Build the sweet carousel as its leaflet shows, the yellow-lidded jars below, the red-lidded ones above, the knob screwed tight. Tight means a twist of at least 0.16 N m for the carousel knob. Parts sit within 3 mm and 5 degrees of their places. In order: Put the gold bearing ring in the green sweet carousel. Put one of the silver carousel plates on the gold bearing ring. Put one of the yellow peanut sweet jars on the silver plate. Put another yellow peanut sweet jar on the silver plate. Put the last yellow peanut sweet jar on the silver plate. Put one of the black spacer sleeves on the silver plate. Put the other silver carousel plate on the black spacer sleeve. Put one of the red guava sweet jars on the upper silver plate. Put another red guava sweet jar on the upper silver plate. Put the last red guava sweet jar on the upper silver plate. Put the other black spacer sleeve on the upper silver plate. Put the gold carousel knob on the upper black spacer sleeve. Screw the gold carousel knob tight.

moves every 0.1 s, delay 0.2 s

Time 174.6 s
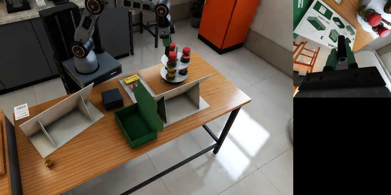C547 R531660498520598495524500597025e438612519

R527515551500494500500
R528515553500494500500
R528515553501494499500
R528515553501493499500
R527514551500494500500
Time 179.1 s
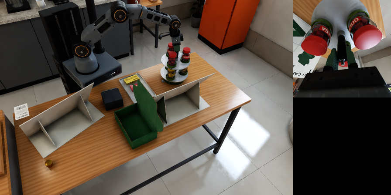C547 R554705552521598500503500600025e463634537

hold
hold
hold
hold
R500494500
R500483500
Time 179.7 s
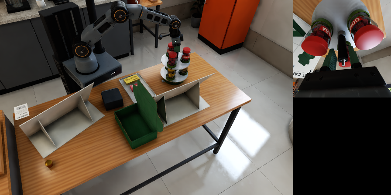C547 R554705552521598500503500600036e463634537

R499474499499500500524
R498469498
R494472488500499501500
R488478473500497501500
R481483459500495501500
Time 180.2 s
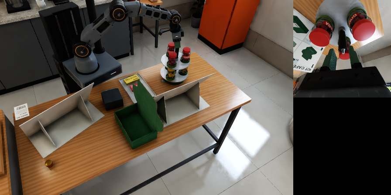C547 R554697552521598499503501600036e461631537

R476485450500494502500
R474485446500494502500
R474484445500494502500
R474484446500494502500
R475485447500494502500
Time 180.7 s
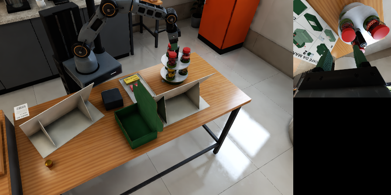C547 R544685529519598501493500600060e451620527

R479488455500496502500
R485491468499497502500
R491495482
R497498493500499501500
hold
